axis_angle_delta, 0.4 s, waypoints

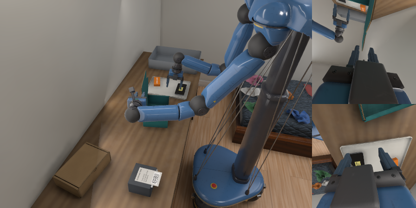R 460 -206 108, 8 1 -100, 100 -1 8, 84. L 615 156 270, 8 -98 -21, 100 9 -3, 29. Base. Camera 354 1120 1004, 14 -77 -63, -98 -18 1

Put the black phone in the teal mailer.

right position: -4.5 -11.4 -4.4; rotation: -0.07 0.75 -0.66 6.6
left position: 0.0 0.0 0.0
base: 0.0 0.0 0.0
